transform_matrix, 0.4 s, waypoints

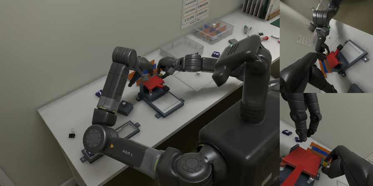R 589 -128 84, 34 12 -93, 94 -4 34, 4, tips 15 33 125, 16 60 126, 7 44 69, -10 40 61, -21 39 55. L 552 26 167, 31 1 -95, -4 100 0, 96, tips 15 12 123, 24 -105 124, 6 -106 125, -10 -40 66, -22 -39 60. Base. Camera -125 517 869, 59 -42 -69, -61 -79 -5
right matrix: -0.003 0.940 0.340 0.589 0.992 -0.039 0.116 -0.128 0.122 0.338 -0.933 0.084; gripper: 0.004; thumb: 0.015 0.033 0.125; index: 0.016 0.060 0.126; middle: 0.007 0.044 0.069; ring: -0.010 0.040 0.061; little: -0.021 0.039 0.055
left matrix: -0.951 -0.040 0.308 0.552 -0.038 0.999 0.013 0.026 -0.308 0.000 -0.951 0.167; gripper: 0.096; thumb: 0.015 0.012 0.123; index: 0.024 -0.105 0.124; middle: 0.006 -0.106 0.125; ring: -0.010 -0.040 0.066; little: -0.022 -0.039 0.060
base: 0.000 0.000 0.000

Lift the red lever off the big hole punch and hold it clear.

right matrix: -0.003 0.940 0.340 0.590 0.992 -0.039 0.116 -0.153 0.122 0.338 -0.933 0.084; gripper: 0.000; thumb: 0.016 0.043 0.122; index: 0.017 0.052 0.123; middle: 0.007 0.044 0.066; ring: -0.010 0.041 0.058; little: -0.021 0.040 0.053
left matrix: -0.953 -0.036 0.301 0.552 -0.034 0.999 0.011 0.024 -0.302 0.000 -0.953 0.166; index: 0.024 -0.106 0.124; middle: 0.005 -0.106 0.125
